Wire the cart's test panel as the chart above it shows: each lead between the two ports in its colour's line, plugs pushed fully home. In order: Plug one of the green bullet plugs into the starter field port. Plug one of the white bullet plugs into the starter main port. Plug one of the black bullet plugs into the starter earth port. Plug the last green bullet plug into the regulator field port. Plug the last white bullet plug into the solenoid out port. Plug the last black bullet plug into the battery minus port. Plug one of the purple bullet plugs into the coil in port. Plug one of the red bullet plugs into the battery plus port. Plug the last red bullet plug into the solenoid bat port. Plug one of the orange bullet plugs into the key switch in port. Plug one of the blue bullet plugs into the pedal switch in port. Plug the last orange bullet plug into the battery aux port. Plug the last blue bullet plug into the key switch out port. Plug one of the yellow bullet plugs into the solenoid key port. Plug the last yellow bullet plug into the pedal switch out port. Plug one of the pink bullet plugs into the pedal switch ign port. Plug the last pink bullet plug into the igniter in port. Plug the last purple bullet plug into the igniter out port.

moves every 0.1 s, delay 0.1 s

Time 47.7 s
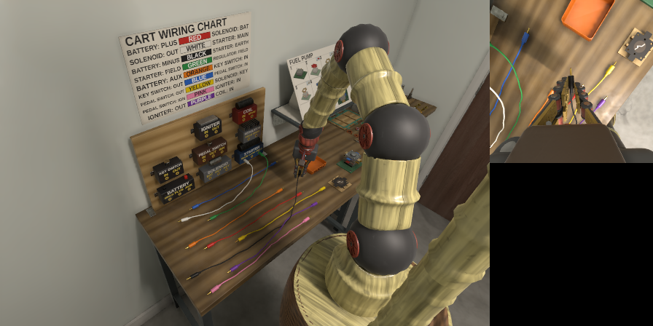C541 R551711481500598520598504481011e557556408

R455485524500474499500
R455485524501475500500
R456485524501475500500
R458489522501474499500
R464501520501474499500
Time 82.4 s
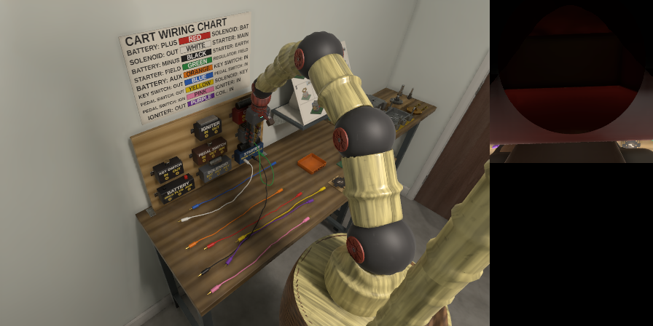C541 R504690507487598516577500564018e540562414

hold
hold
R501498498500501500482
hold
hold
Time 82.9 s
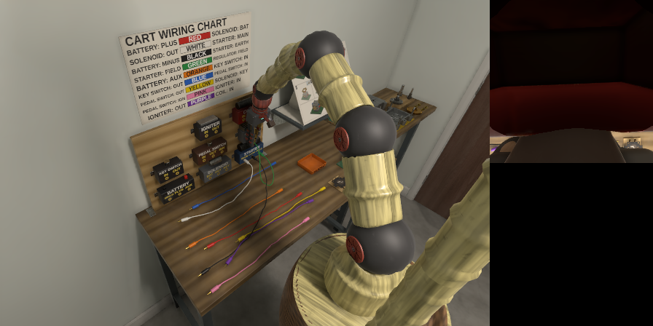C541 R504691507487598516577500564018e540561413

hold
R500498498
hold
hold
hold
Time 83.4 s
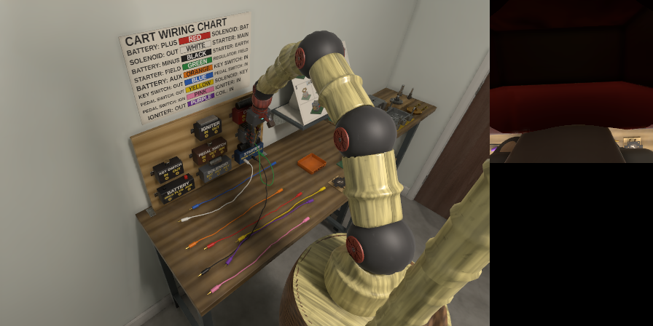C541 R504691507487598516577500564011e540561413

hold
hold
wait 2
R497497503500499500500
R495496507501498501500
R493496510
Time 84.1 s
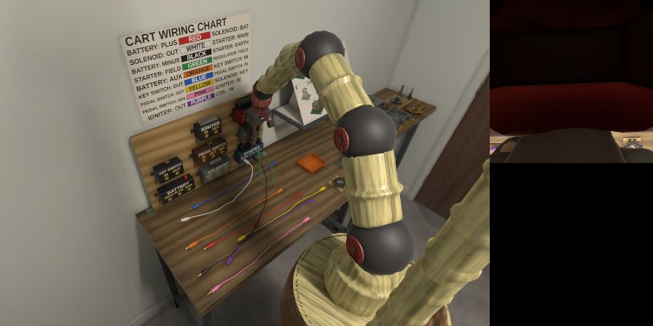C541 R504691507487598515576501565011e540562414

R491496511
R491496511503500501500
R492496510
R496496505502500501500
R500497501501500500500
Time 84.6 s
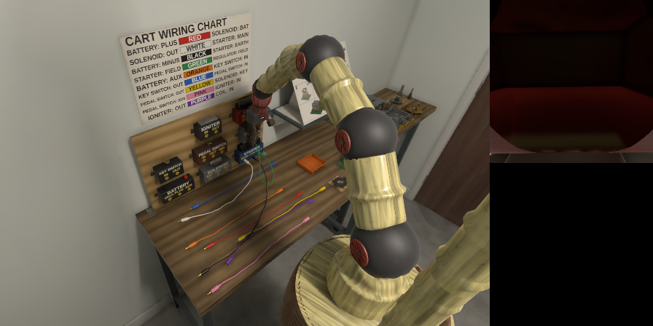C541 R504690507487598514575501566011e539564415

R500497500
hold
R500497500501500500500
hold
R499497500501500500510
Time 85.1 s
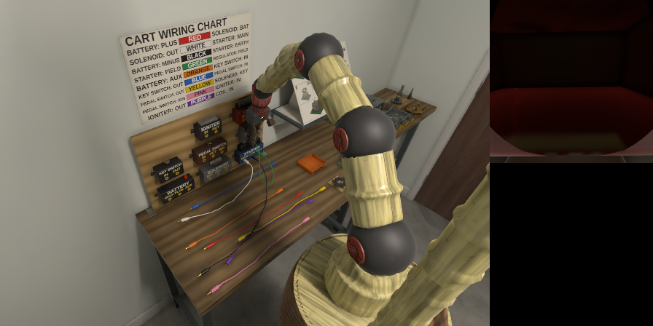C541 R504690507488598514575500566011e539563415

hold
hold
hold
R500498499
hold
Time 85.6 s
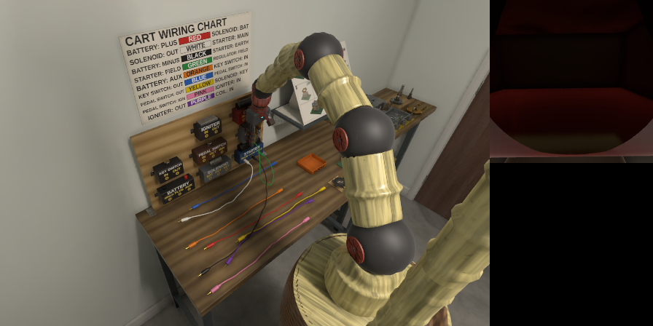C541 R504690508488598514575500566020e539562414

hold
hold
R501492498
R501485495
R503477487500498501500
R504472477500495501500
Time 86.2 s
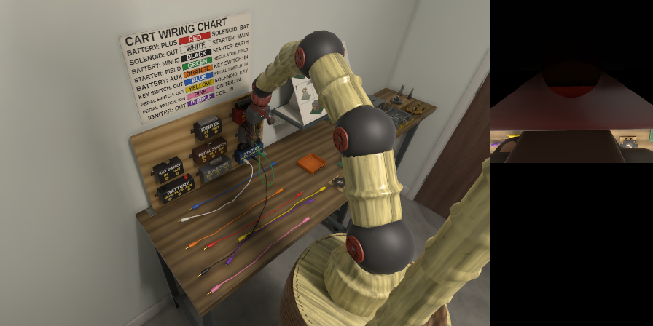C541 R504686506487598514575500567021e541558411

R503470465500490501500
R501473454499486501500
R495479449498483500500
R487486449498481500500
R476499453498481500500
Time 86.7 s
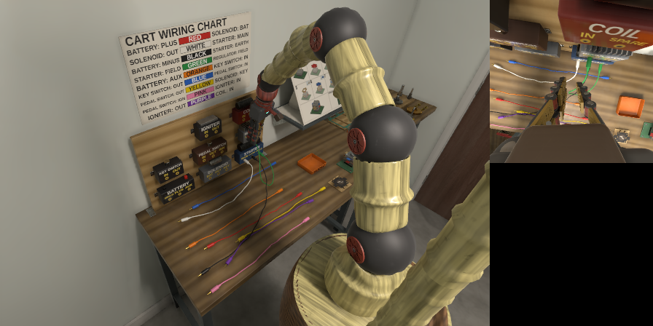C541 R504674485483598510558501582021e544544395

R467509458498482500500
R461516462498483501500
R459518465498484501500
R460518466498484501500
R460518466499484501500
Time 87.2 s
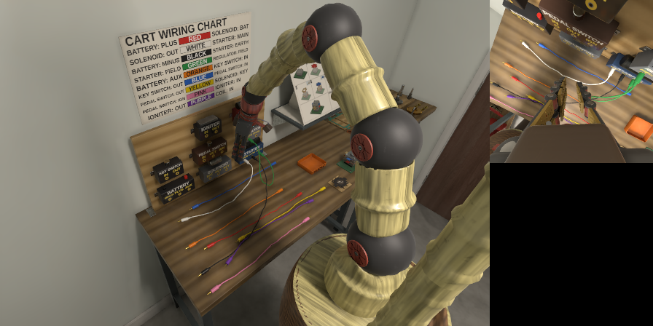C541 R485681465481598502529504596021e534545391

R460518466499484501500
R460518466499484500500
R460519468499483500500
R459521470498483501500
R458524474498484501500
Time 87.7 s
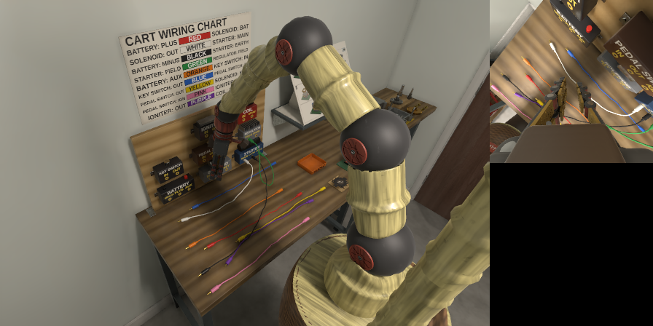C541 R461693446482598493496506600021e521552390

R458525478499484501500
R458527482499484501500
R460527486499485501500
R465525489499487501500
R471519491499489501500
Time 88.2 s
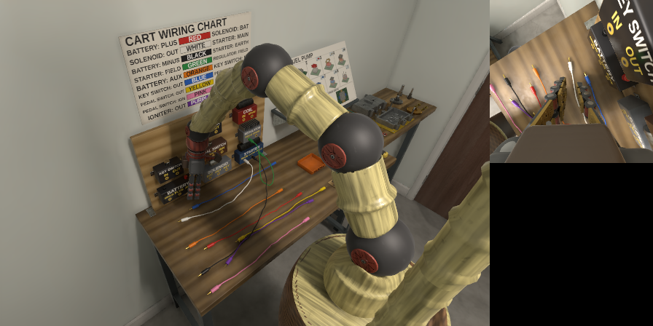C541 R439708436485598486468509594021e504566393

R481512494500492501500
R490507496500496501500
R497502498
R500499499
hold
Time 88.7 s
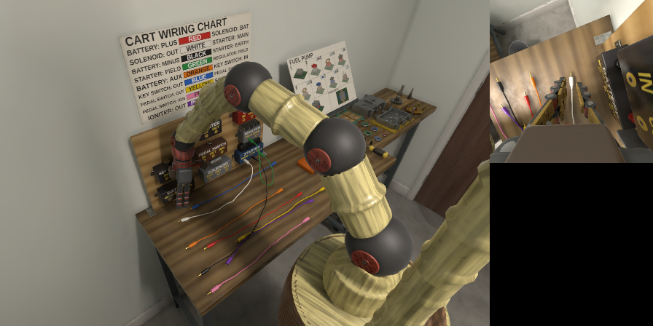C541 R433713434486598484461509591021e499571393

hold
hold
hold
R501498501
R502498502
hold
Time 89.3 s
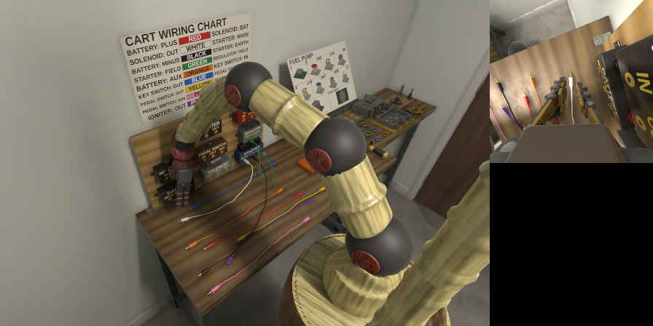C541 R433713435485598484461509592021e499572393

R502498500
hold
hold
R502503499
R503509499500499500500
R505518498
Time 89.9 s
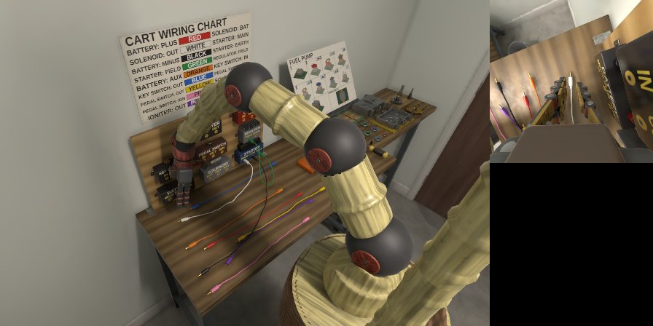C541 R433715434485598484460509591021e499573394

R506526498
R508533498
R507533498
R505526498
R503517498
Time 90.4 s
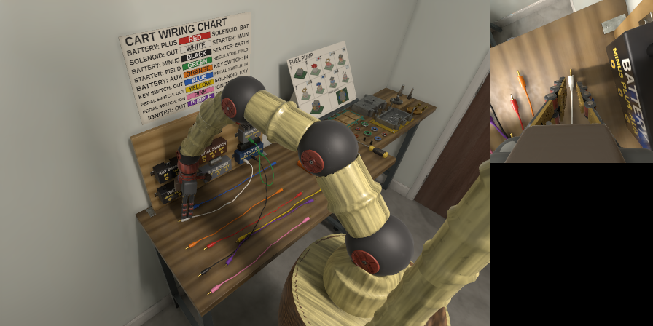C541 R436731434486598484460509591021e496583397

R502510499
R502507499
R501503499
hold
R501500499500500500479
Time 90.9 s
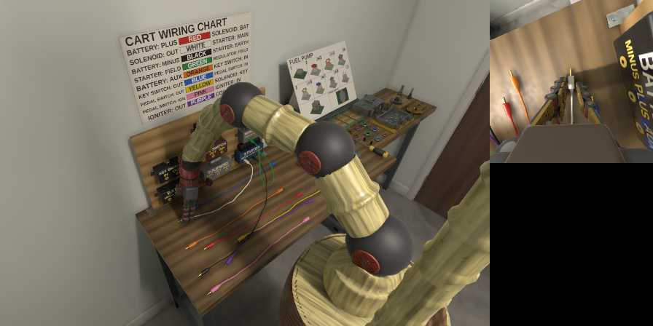C541 R436735433485598484460509591021e496585398

hold
hold
hold
hold
hold
hold
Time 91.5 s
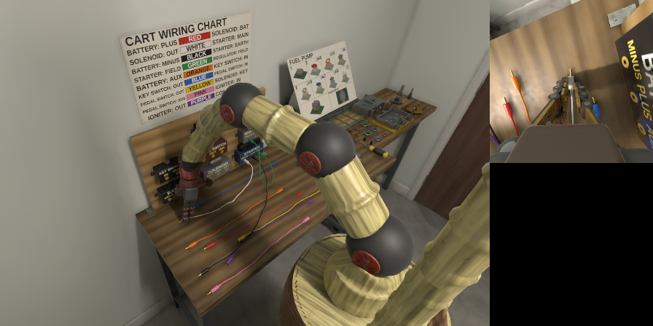C541 R436735433486598484460509591012e495586398

hold
hold
hold
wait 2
R500494501
R501487502
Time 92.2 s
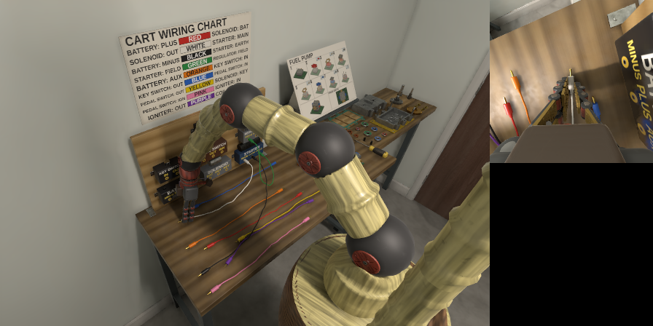C541 R436734433486598484460509591011e496585398

R503475503501502500500
R507465505501506500500
R513458510501512500500
R520457514500518500500
R525457517501522501500
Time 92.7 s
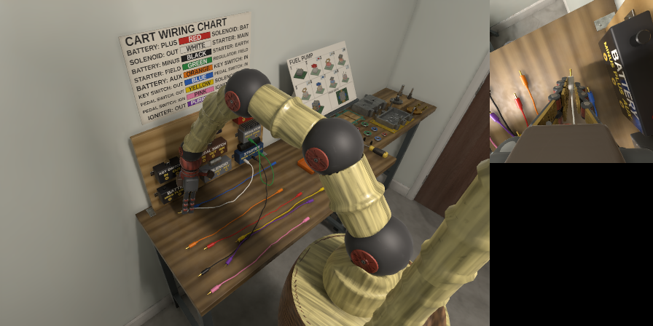C541 R441717438483598489476507597011e503571395

R528459520501525500500
R533467524501526500500
R538477528501526499500
R542488530501525499500
R543495531502525499500
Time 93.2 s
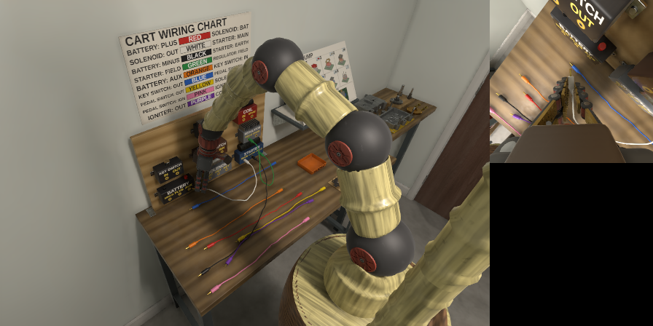C541 R457702450480598499519505598011e518557394

R544498531502525499500
R543501530502524499500
R533509528502524499500
R520520524502524498500
R506527516502521498500
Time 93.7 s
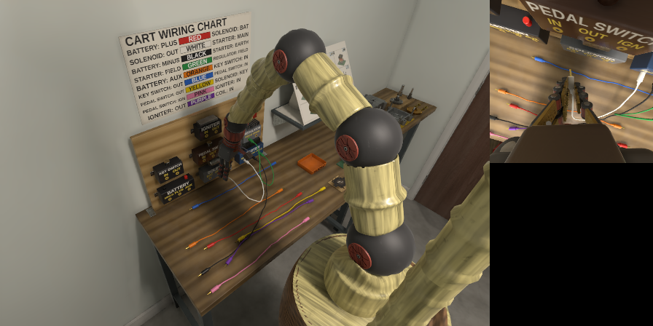C541 R478706468484598511564502577011e525559401

R496527510502516499500
R493520506501510499500
R493512506501505500500
R494505506501503500500
R496502505
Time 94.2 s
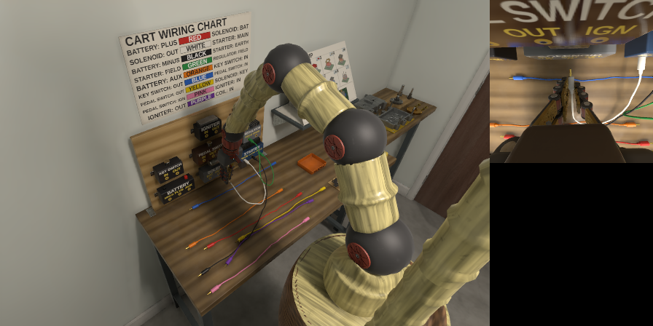C541 R475717473488598515577500564011e520567405

R497500503
hold
hold
hold
hold
hold
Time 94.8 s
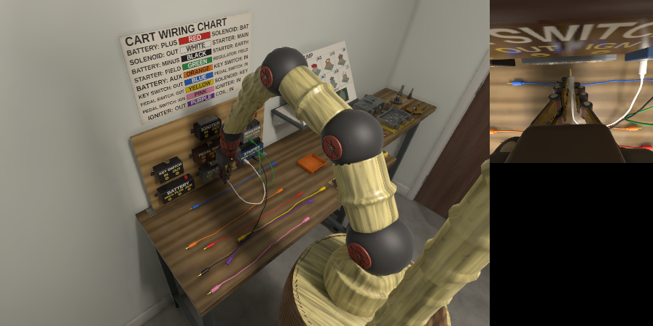C541 R474717474488598515577500564011e519568406

R500498498
R500498497
hold
R500498498
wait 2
R499499500500501500500
R498500501500502500500
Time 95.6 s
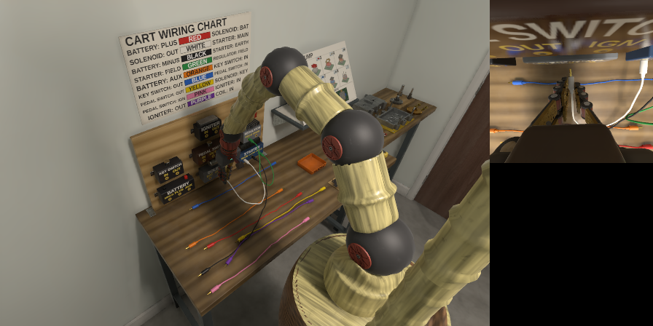C541 R474717474488598515577500563011e519568406

R497499502
R497498503
R497498503
R497499503
R496498504
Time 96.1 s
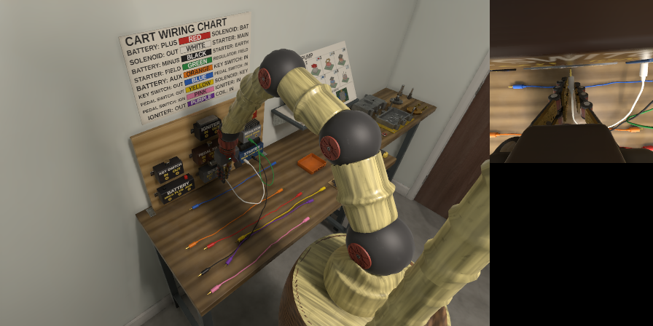C541 R472718476488598515578500562011e518570407

R496497504
R497497502501500501500
hold
hold
R496498503501500501500
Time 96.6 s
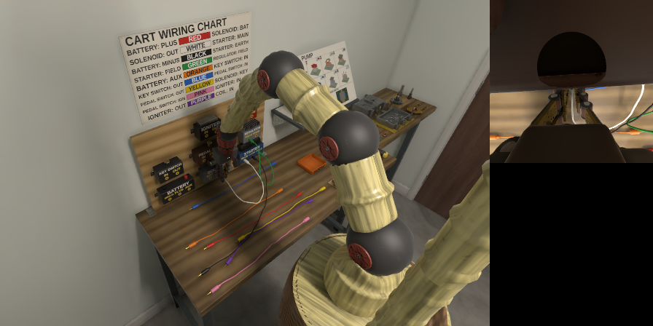C541 R471718477488598515578500562011e518571407

R493498507
R492498508
R492497508502500501500
R491497510
R491497510503499502500
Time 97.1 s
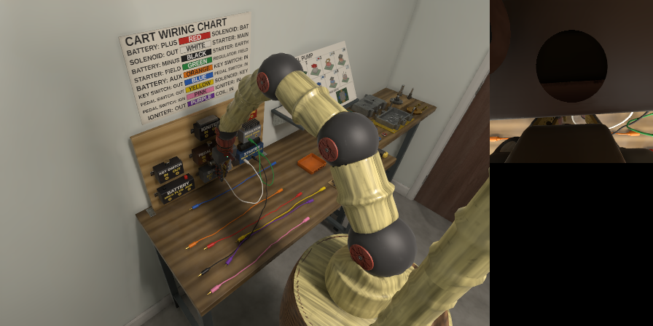C541 R470718479489598515579500562011e516573409

R492496508
R493496508
R496497504501500502500
R499498500500500501500
R500498499
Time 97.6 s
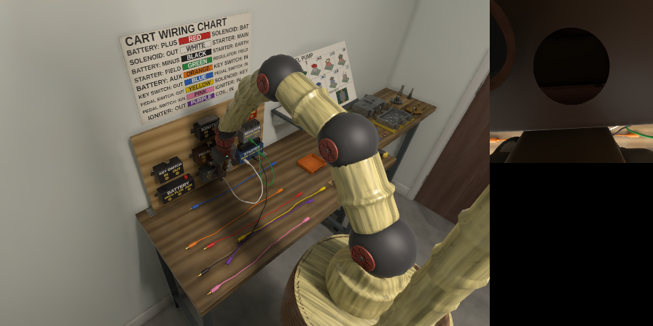C541 R470718479488598515578500562011e517573409

hold
hold
R499498499501500500510
R499498499500500500509
hold
